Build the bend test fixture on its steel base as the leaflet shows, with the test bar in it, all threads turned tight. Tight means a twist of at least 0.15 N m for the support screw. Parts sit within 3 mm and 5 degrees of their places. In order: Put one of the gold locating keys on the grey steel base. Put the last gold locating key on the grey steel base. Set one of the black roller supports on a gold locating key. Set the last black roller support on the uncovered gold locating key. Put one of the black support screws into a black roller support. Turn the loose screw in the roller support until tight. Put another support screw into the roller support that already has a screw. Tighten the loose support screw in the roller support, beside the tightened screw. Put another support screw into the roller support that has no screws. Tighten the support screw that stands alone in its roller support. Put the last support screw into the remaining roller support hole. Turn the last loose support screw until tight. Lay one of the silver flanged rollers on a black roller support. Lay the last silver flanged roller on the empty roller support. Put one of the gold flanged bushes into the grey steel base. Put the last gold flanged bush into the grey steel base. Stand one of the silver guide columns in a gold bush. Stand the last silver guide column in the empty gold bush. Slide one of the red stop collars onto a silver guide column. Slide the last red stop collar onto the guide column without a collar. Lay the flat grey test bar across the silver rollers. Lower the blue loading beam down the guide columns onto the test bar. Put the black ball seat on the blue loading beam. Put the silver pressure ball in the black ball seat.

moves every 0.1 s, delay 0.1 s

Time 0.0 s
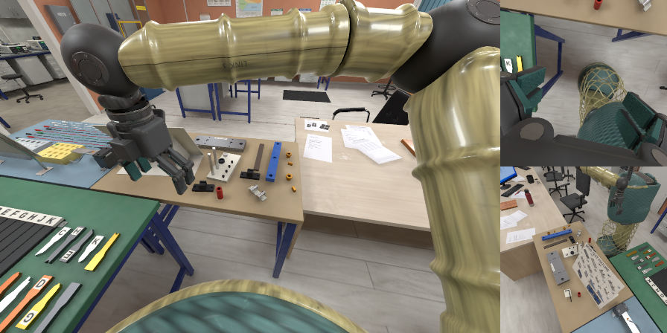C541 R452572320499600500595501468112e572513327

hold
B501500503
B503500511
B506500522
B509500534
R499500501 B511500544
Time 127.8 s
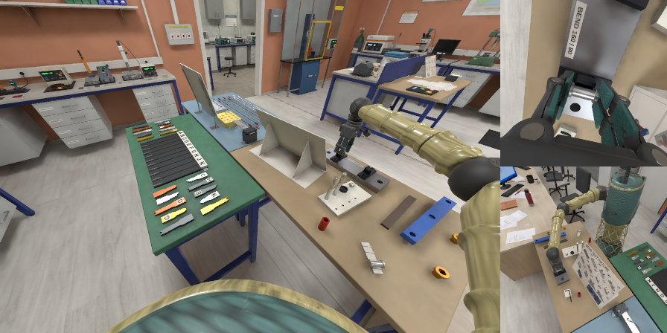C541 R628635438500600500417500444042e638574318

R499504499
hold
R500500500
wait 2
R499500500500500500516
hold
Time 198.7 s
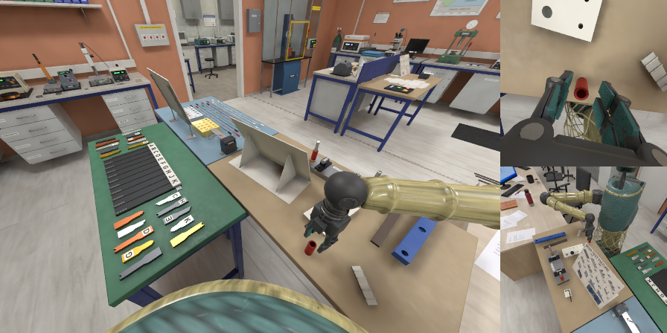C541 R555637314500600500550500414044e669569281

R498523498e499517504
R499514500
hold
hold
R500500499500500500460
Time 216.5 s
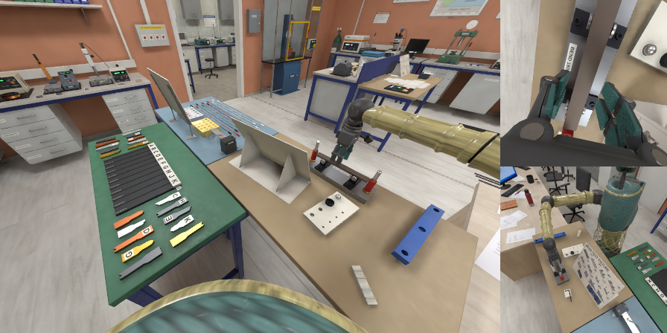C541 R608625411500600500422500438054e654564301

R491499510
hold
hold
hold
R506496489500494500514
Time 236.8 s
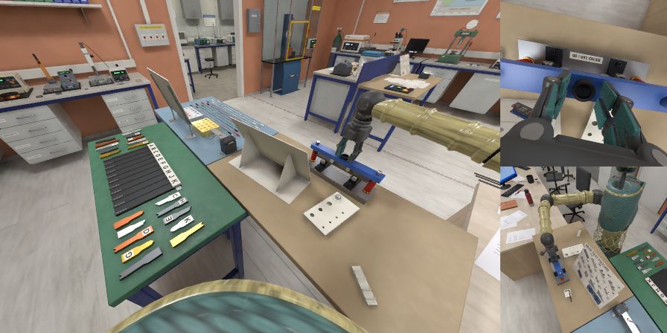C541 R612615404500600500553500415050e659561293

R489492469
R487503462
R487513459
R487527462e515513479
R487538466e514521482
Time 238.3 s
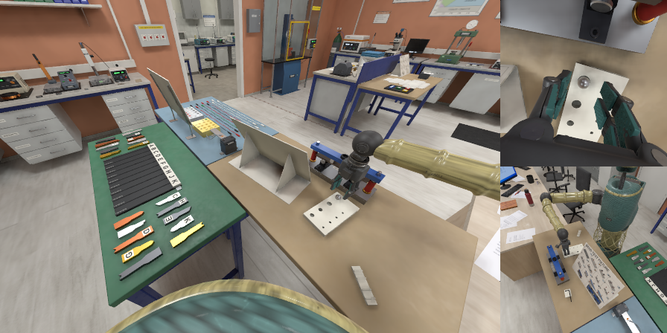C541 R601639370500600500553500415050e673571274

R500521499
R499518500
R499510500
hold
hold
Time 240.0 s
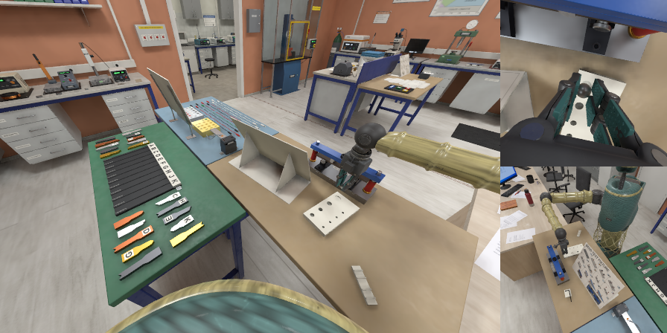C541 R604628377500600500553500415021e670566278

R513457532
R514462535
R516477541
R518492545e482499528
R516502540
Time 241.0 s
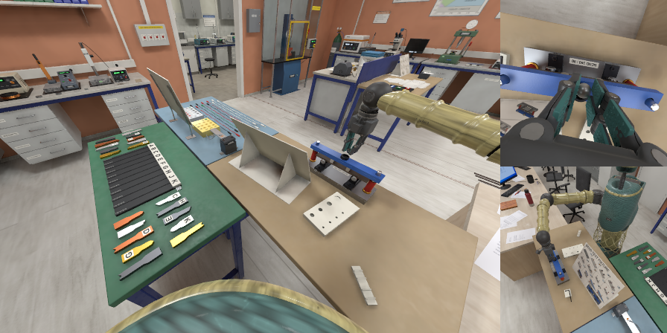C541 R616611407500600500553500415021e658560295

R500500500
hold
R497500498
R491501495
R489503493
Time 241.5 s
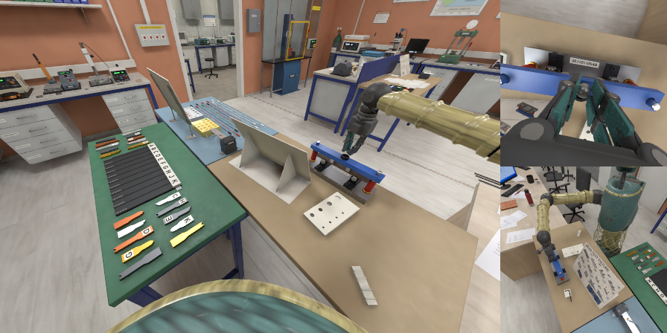C541 R615612406500600500553500415021e659560294

R492505495
R496505497
R498503499
hold
hold
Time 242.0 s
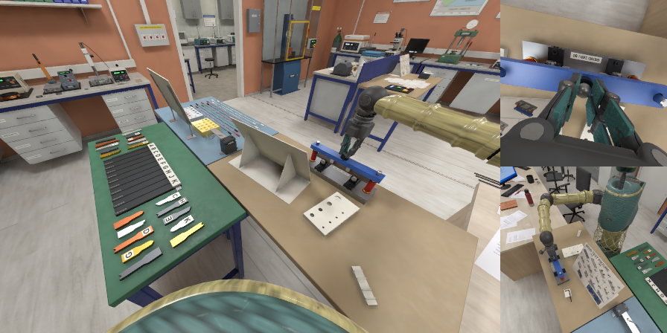C541 R613614404500600500553500415021e659561294

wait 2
R499501500
R499503500
R499504500
R500504499
R500503499
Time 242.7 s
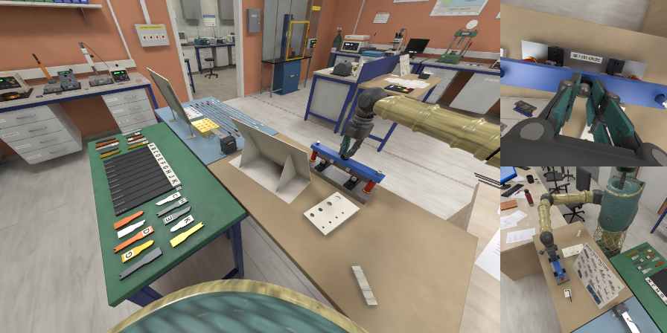C541 R613615404500600500553500415021e659562294

hold
hold
R499501500500500500519
hold
hold
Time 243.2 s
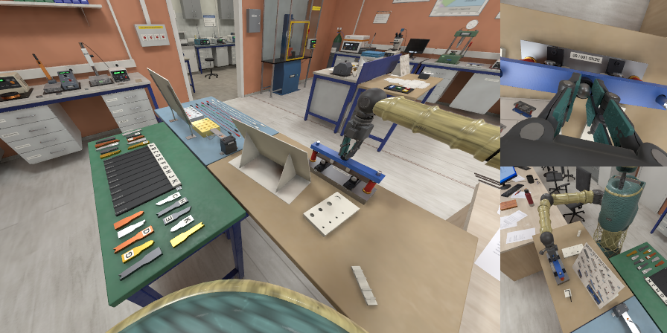C541 R613616404500600500553500415027e659562294

R500500500
hold
hold
R499484500500500500540
R499468497500500500540
R495456487500500499540e502483492
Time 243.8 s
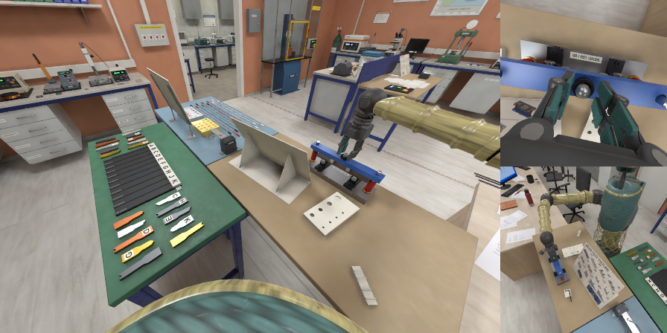C541 R613614404500600500553500415041e659561293

R492453475500500499540
R490456465500500500532
R488462460
R489470464
R491479474
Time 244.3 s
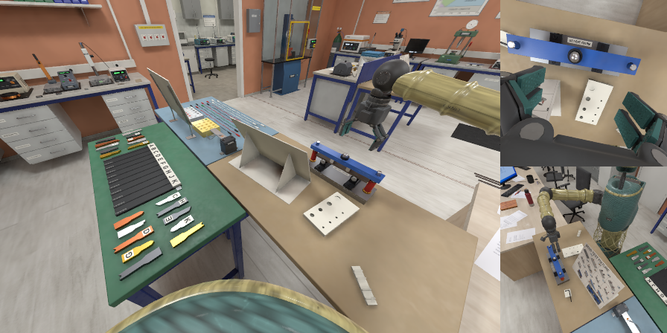C541 R608591390500600501553501415112e663551284

R495489487
hold
R500500499
hold
hold
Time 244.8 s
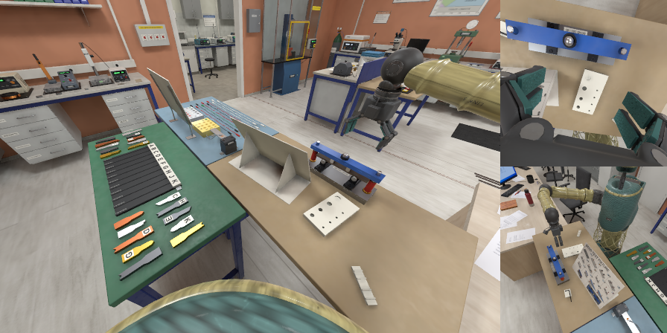C541 R606585383500600501553500415112e665548280

hold
hold
hold
hold
hold
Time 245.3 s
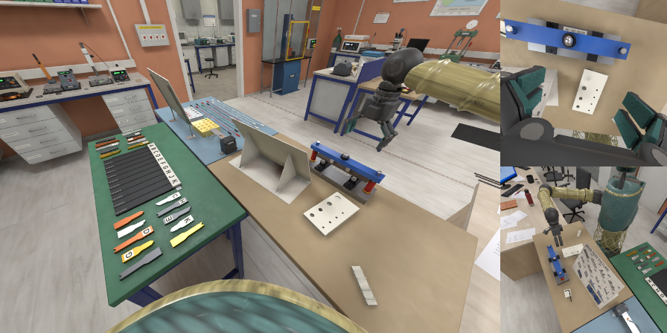C541 R606585383500600500553500415112e665548280

hold
hold
hold
hold
hold
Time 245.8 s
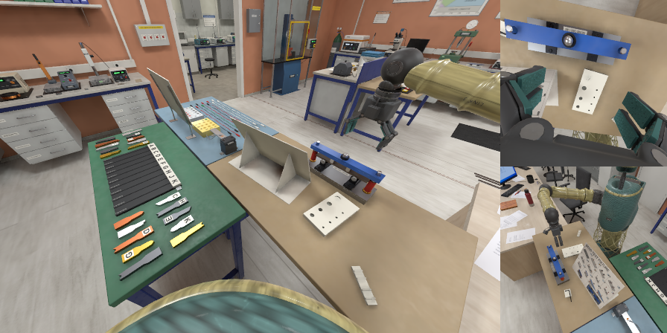C541 R606585383500600500553500415112e665548280

done
